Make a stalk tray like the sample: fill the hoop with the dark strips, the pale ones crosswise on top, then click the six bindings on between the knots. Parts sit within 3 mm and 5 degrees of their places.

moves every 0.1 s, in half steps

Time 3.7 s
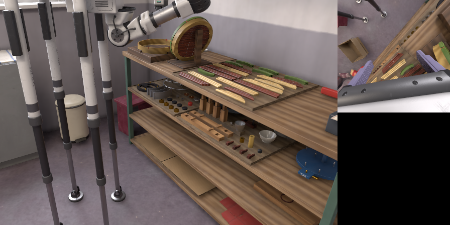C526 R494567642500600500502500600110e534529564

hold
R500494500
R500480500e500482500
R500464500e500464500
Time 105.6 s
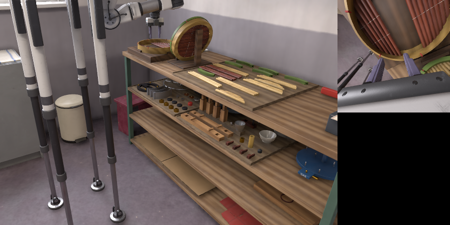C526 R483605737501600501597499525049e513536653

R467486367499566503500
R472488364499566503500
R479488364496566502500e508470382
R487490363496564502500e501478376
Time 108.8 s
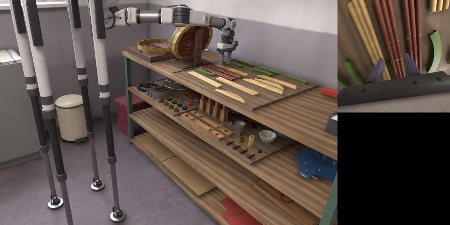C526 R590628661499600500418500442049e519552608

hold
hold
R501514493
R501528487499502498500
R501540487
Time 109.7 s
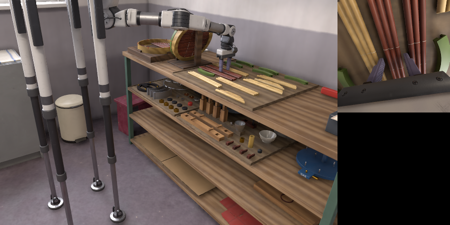C526 R590637659500600500418500443049e519557608

hold
hold
R500500500500500500480
hold
hold
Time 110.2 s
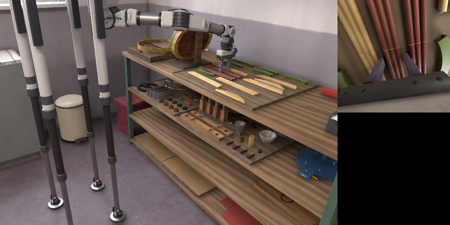C526 R590637659500600500418500443049e519557608

hold
hold
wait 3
R500488500
R498472501
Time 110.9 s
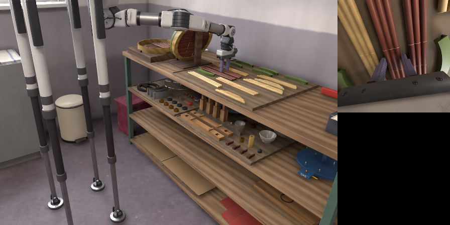C526 R590637659500600500418500443038e519557608

R498452501
R495442498501500502500
R479438481501498502500
R456440462501496502500
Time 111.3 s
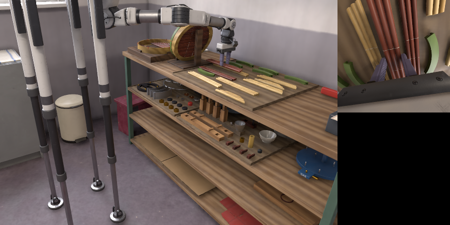C526 R588626658500600500418500442038e518550604

R431436448500490500500
R413432445500482500500
R398432447501470502500e447448398
R391434452499460503500e442454405
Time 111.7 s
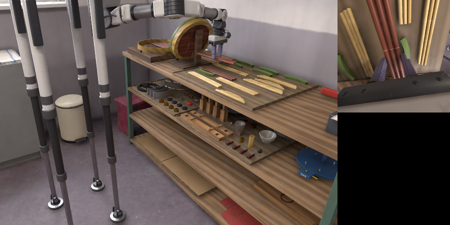C526 R572612647501600500426501433038e510539584

R389436457499452503500
R386438465499446503500
R383440473501442502500
R381444480501442502500
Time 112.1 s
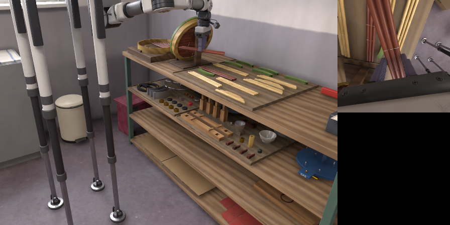C526 R550600640501600500454500411038e497530568

R380446487499442503500
R377450494499440503500
R374454504499440503500
R373458513501442502500
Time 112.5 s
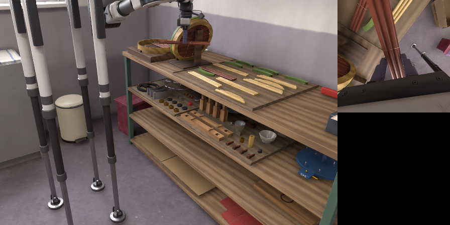C526 R525589639501600500493500400038e485524559

R374460524501442502500
R376464534501440502500
R378472546499440503500
R381478558499442503500e548516532
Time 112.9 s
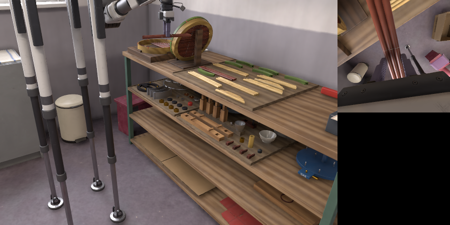C526 R500582646501600500534500406038e482522558

R389486572501442502500e578528559
R397494581501440502500e590512586
R406502593501440502500e591490616
R414510602501442502500e601508646
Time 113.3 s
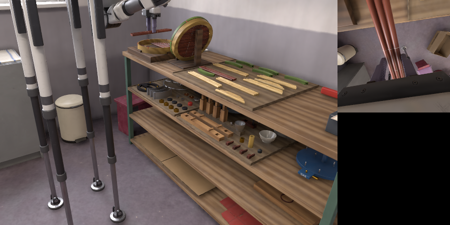C526 R480580661501600499568499427038e498523574

R427518612501442502500e596518666
R440526618501442502500e573512673
R453532621503442501500
R460536624503442501500
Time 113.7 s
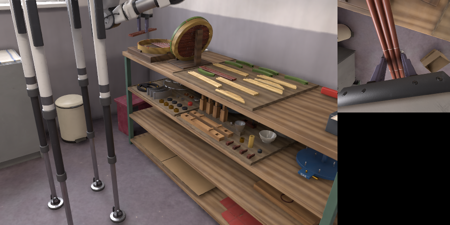C526 R467585684500600499591499460038e513525608

R474540625503440501500
R483544628503440501500
R494544628503442501500
R502544627503442501500
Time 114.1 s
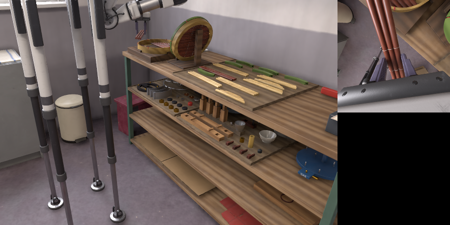C526 R463594709500600499600500500038e515530637

R511544627502442499500
R519546626502442499500
R528544625502448499500
R536544624504454500500
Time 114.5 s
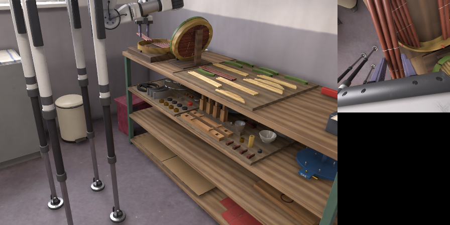C526 R467603734500600499593501538038e512539658

R545542620504464500500
R552542615502474499500
R554536599502484499500
R550530579
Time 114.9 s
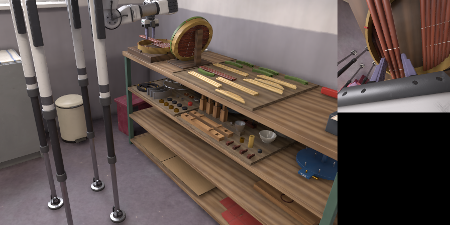C526 R475610754500600499584501554038e505546672

R536528546
R518526523
R508518508
hold
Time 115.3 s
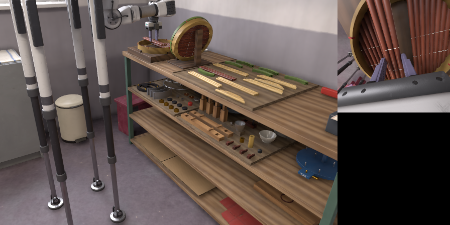C526 R481616763500600500583500556038e503550676

hold
hold
R501504502500498500500
R502508504
R502514504
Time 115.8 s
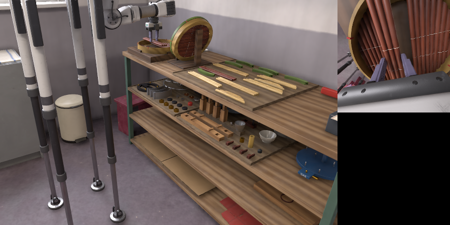C526 R481617763500600500582500557038e503550676

R503520501
R502528499
R500534500
R500532500
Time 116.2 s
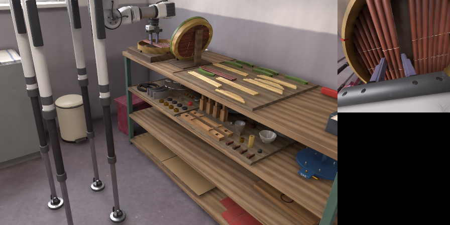C526 R482621763500600500582500557038e503553677

R500528500
R497518497
R491510495
R491502495
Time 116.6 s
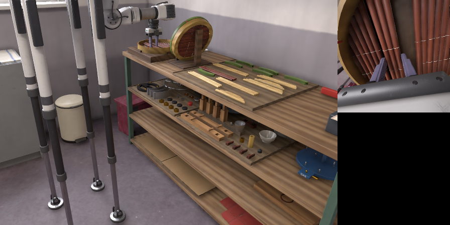C526 R481626763500600500582500557038e503555677

R494500496
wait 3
R500500500500500500510
R500500500500500500504
hold
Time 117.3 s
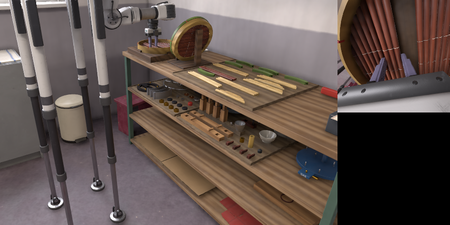C526 R480626762500600500582500557038e503555676

hold
hold
hold
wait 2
R500488500
